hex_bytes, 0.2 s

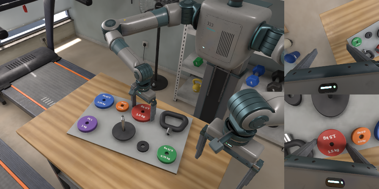R 11 818 763, 0 100 0, -70 0 72, 128. L 233 581 309, 0 100 0, -70 0 71, 128. Base. Camera 1698, 1 67 74, 100 -1 0

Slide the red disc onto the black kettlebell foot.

805804804800800800000800800800800800800000800800800
